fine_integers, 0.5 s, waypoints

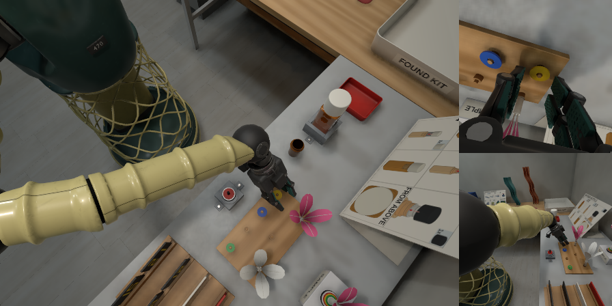R 851 50 46, 53 0 -85, 1 100 1, 43. Camera 860 -122 784, -26 22 -94, 74 67 -5
85060,4976,4604,202,25857,23,4264

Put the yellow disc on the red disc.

85155,4983,4678,202,25847,27,2461
